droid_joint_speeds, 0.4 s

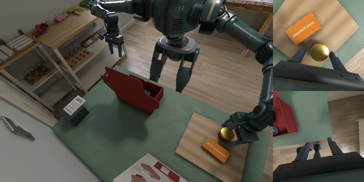R joints 96 66 -86 133 87 -91 66, 371 -238 159, 21 0 -98, 1 -100 0, 60. L joints 67 66 -68 66 93 -82 -63, 503 495 43, 10 -19 -98, -87 -50 1, 77. Torso joints 390. Base. Camera 855 338 704, -43 -42 -80, -55 82 -14

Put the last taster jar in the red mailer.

[0.00, 0.00, 0.00, 0.00, 0.00, 0.00, 0.00, 0.45, 0.00, 0.00, 0.00, 0.00, 0.00, 0.00, 0.00, 0.55, 0.000, 0.000, 0.000, 0.000]
